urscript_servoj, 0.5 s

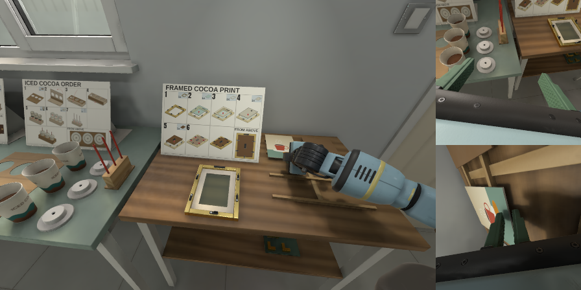R joints 72 63 -46 101 -156 66 158, 624 -488 21, 67 -37 -65, -57 31 -76, 15. L joints 51 53 20 132 -98 86 -11, 473 328 238, 67 -48 -56, -67 -72 -18, 110. Torso joints 315. Base. Camera 225 -30 472, 76 -28 -58, -35 -94 0
servoj([1.2529, 1.0936, -0.8043, 1.7541, -2.7247, 1.1550, 2.7495]) # right
rq_move(220) # right
servoj([0.8880, 0.9224, 0.3476, 2.3063, -1.7152, 1.5074, -0.1895]) # left
rq_move(0) # left
set_torso([0.315])
set_base([0.000, 0.000, 0.0000])

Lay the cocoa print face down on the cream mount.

servoj([1.2522, 1.0808, -0.8048, 1.7273, -2.7297, 1.1386, 2.7415]) # right
rq_move(255) # right
servoj([0.8895, 0.9229, 0.3452, 2.3057, -1.7160, 1.5070, -0.1889]) # left
set_base([0.000, 0.000, 0.0001])
